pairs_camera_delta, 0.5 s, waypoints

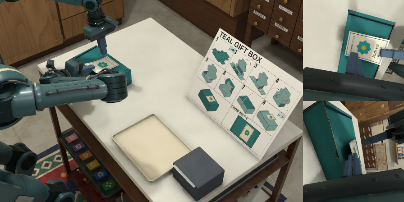R -232 -125 1572, 57 -32 76, 21 -83 -51, 0. L -187 -195 1610, 12 79 60, -73 48 -49, 0. Base. Camera 1108, -1 -71 -70

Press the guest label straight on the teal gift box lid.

R: position x=+0 y=+1 z=-1 | L: position x=+21 y=+29 z=+17 rotation rx=+4.8 ry=-3.0 rz=+3.2 | base forward=+0 left=+0 turn_left=+0.0
